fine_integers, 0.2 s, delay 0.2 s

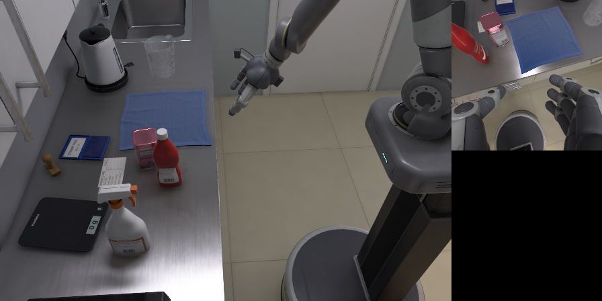R 504 -239 205, 49 -13 -86, -32 -95 -4, 84, tips 0 -55 176, 30 52 178, 0 52 178, -30 52 178. Camera 595 714 963, -3 -69 -72, -100 6 -1
50438,-23905,20456,29430,-5013,8154,8352,0,-5468,17610,3034,5215,17802,0,5215,17802,-3034,5214,17802

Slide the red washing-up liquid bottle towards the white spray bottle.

52953,-20819,18510,28580,-5103,6898,8789,0,-5701,17598,3034,5469,17798,0,5469,17798,-3034,5468,17798
